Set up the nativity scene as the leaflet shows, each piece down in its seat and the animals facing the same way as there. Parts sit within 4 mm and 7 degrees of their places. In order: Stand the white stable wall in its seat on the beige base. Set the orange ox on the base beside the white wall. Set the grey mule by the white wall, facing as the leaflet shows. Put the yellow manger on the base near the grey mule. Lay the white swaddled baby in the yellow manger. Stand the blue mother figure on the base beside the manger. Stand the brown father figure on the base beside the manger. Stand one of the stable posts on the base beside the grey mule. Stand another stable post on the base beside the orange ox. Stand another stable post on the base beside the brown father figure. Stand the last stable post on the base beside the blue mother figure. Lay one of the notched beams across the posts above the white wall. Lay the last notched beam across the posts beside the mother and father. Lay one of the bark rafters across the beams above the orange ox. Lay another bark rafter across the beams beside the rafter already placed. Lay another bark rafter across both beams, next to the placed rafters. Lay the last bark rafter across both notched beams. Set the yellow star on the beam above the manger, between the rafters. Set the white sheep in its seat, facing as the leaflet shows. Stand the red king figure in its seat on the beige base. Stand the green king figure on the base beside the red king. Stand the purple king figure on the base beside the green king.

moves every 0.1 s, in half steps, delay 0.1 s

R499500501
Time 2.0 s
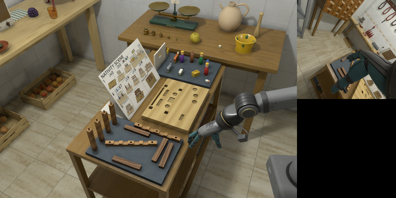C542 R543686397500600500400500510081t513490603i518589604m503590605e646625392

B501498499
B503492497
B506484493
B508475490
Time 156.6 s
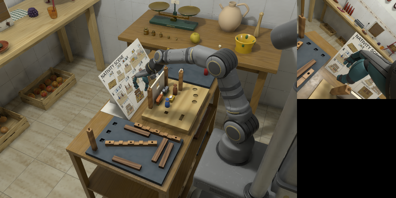C542 R480706502495599489410500544036t513515605i518564606m503564605e559633446

R396502407494500504500
R395500405494498504500
R397502405494498504500
R397500405496500505500
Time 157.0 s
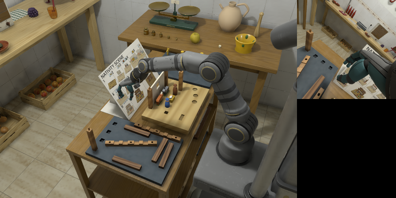C542 R462706485494599486410501544036t513515605i518564606m503564605e551635442

R397502405496500505500
R397502405493500505500
R396506407
R398508408493500505500
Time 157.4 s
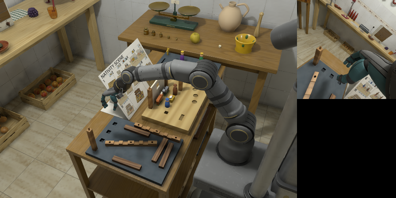C542 R444706469492598483410501544036t513515605i518564606m503564605e542640438

R404514413493500505500
R418522422490500506500
R439526446
R466526470
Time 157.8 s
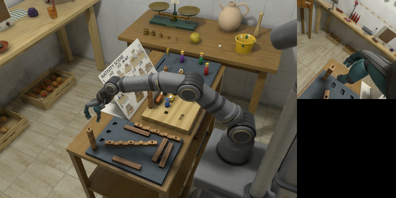C542 R427709454490597478410501544036t513515605i518564606m503564605e531650434

R487518489
hold
hold
hold
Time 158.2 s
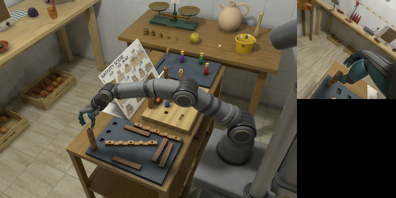C542 R423712450489597477410500544036t513515605i518564606m503564605e528654433

hold
hold
hold
R503498504
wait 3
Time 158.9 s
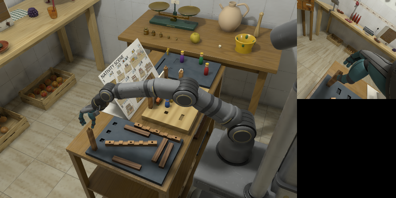C542 R423712450489597477410500544036t513515605i518564606m503564605e528654433

R501508503
R501520503
R502538501
R500548500
R500548500
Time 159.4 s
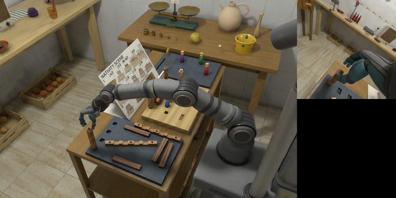C542 R423715450489597477410500544036t513515605i518564606m503564605e528654433

R502542501501500498500
R502526501
R502516501
hold
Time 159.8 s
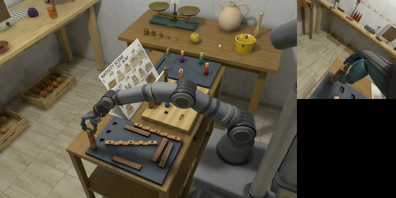C542 R423723450490597477410501544036t513515605i518564606m503564605e526656433

hold
hold
Rt500504500i500495500m500497500
Rt500506500i500493500m500495500
Ri500493500m500495500
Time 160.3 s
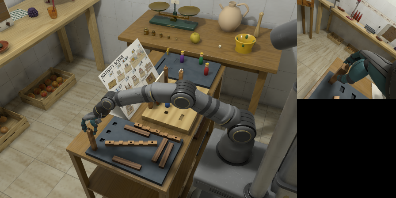C542 R423724450490597477410501544035t513515605i518563606m503563605e526657433

Rt500505500i500493500m500495500
Rt500504500i500493500m500495500
Rt500504500i500493500m500495500
Rt500504500i500492499m500495500
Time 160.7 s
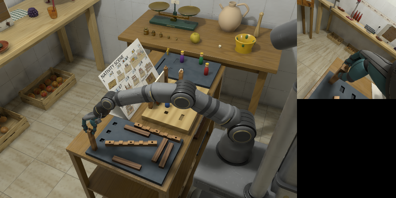C542 R423724450490597477410501544021t513522605i518554606m503557605e526657433

Rt500499500i500498499m500495500
Rm500495500
Rt500500499m500494499
Rt500506499i500496499m500500499
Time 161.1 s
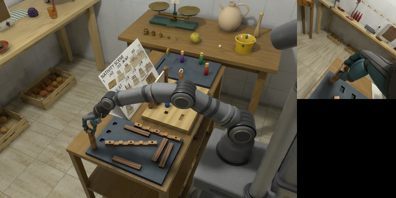C542 R423724450490597477410501544018t513520605i518551606m503552606e526657433

Rt500507499
hold
Rm500499500
R499498502
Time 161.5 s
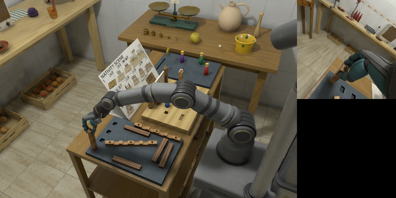C542 R423724450490597477410501544017t513522605i518551606m503552605e526657433

R499492502
R500482500
R502460501
R507440503
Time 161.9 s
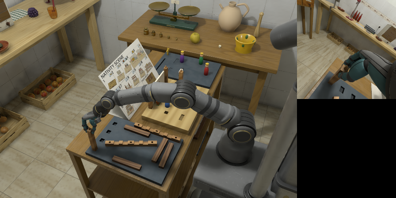C542 R423722450490597477410501544017t513522605i518551606m503552606e526657433

R525428517
R550426533
R579440552
R601456562
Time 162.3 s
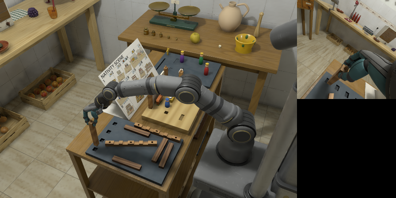C542 R428711453489597478410500544017t513522605i518551606m503552606e530651433

R613474570
R616484572
R618490573
R618494573
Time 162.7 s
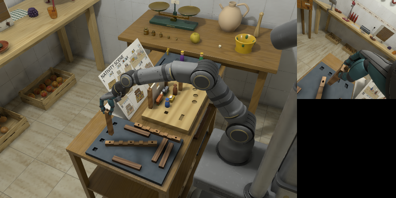C542 R446706465489597478410500544017t513522605i518551606m503552606e544639437

R617496575498500499500
R617498575
R617498575
R616498572
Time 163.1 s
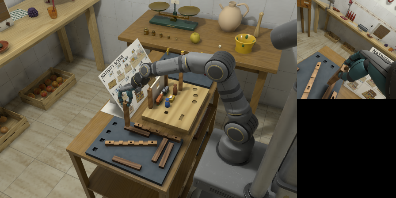C542 R466705477489597477410500544017t513522605i518551606m503552606e557632440

R616500572
R616502572
R617504575
R615504574
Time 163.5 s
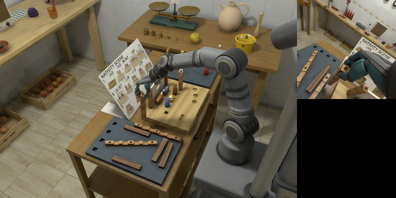C542 R486705489489597477410500544017t513522605i518551606m503552606e566629440

R615508574
R613512570
R595526560
R573536547
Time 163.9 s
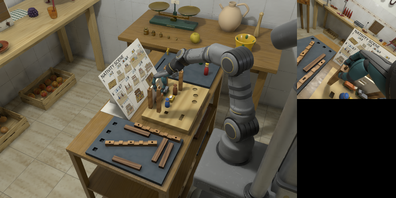C542 R506707501489597477410500544017t513522605i518551606m503552606e571628442

R542538527
R520530514
R505518504
R500508500
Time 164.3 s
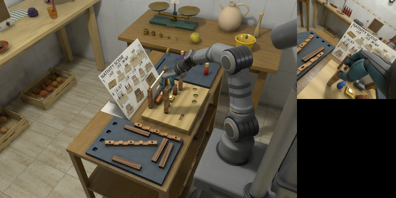C542 R513713506489597477410500544017t513522605i518551606m503552606e572630446

R498502499500502500500
hold
hold
hold
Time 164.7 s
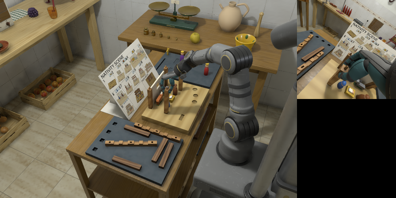C542 R513713506489597477411500545017t513522605i518551606m503552606e572630446

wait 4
R498500499
hold
hold
R496504503501502498500
R496506505502504496500
R496506505
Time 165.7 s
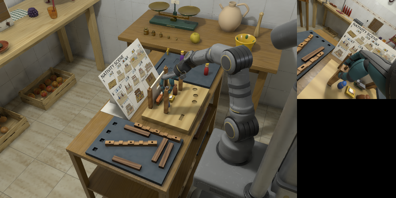C542 R513713506489597477411501545017t513522605i518551606m503552606e572630446

R497504505501504498500
hold
hold
R500500500
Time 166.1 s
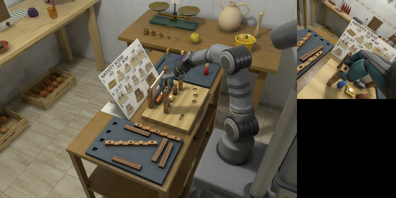C542 R512714507490597478412502547017t513522605i518551606m503552606e571630446

hold
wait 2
R502500501501500498500
hold
R502502501
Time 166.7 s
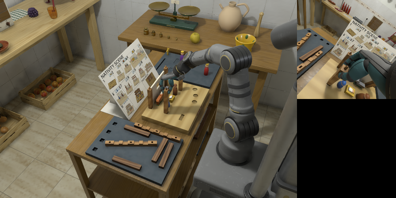C542 R513715506490597478412502547017t513522605i518551606m503552606e571630446

R500508500
R500514500
R500522500
R500526500
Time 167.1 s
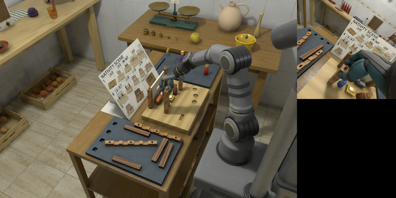C542 R513716506491597478412502547017t513522605i518551606m503552606e571630447

R500528500
R500526500
R499518502
hold
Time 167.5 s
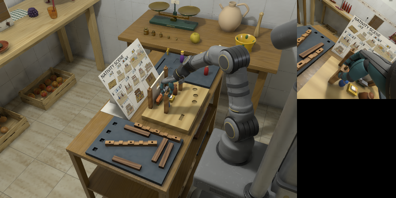C542 R513721506491597478412502547017t513522605i518551606m503552606e570631449

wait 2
Rt501503499
Rt500501500i500499500m500499500
Rt500499500i500501500m500501500
Rt500499500i500502500m500502500
Rt500498500i500502500m500503500
Rt500498500i500503500m500503500
Rt500495500i500507500m500507500
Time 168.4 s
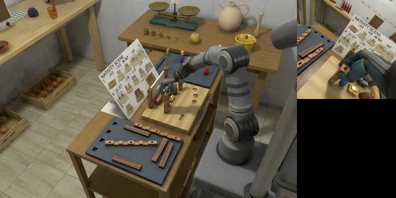C542 R513721507491597478412502547020t513520605i518552606m503554606e570631449

Rt500493500i500511500m500510500
Rt500496500m500508500
hold
hold
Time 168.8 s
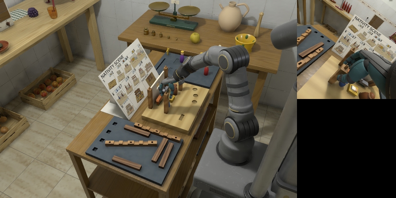C542 R513721507491597478412502547035t512514605i518562606m503563606e570631449

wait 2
R500492500t500501500
R500484500
R500468500
R498454499
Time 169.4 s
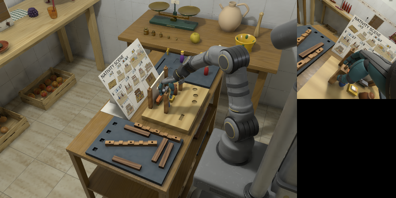C542 R513720506491597478412502547036t512515605i518564606m503564606e570631449

R496444498500494500500
R494442495500486500500
R484452483503464499500
R469468467505444498500
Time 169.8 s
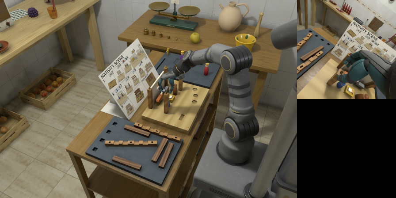C542 R512712506491597478410502544036t512515605i518564606m503564606e571630445

R455482451508428497500
R445490440509424500500
R438494432509422500500
R434498426508424502500
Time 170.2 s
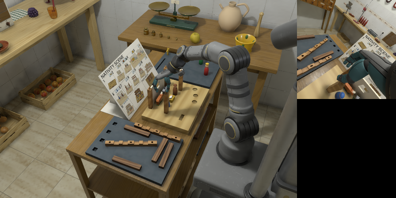C542 R506708499500598481400502510036t512515605i518564606m503564606e569631447

R430500419508424502500
R428504416509424504500
R426506415508422506500
R426510415506422505500
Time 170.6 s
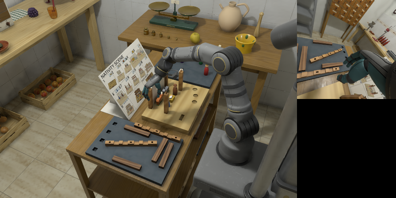C542 R495708486506599487406502465036t512515605i518564606m503564606e564633450

R428514416505422507500
R429520417505424507500
R432528420505424509500e433542510
R435538424505424509500e429550510
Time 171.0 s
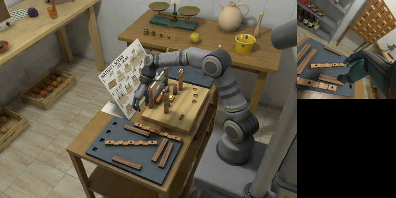C542 R483710472507600495432501427036t512515605i518564606m503564606e556638453

R442556432503424508500
R449574440503426508500
R462598455501434507500
R473614469501446507500
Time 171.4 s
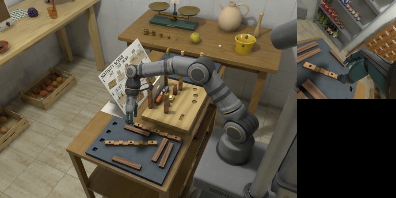C542 R472718460504600499471500404036t512515605i518564606m503564606e543648455

R486622482499466506500
R495618493500482504500
R499590497
R500558500
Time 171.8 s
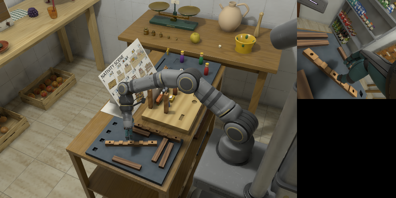C542 R469738455501600499496499400036t512515605i518564606m503564606e534661457

R502526501
hold
hold
hold
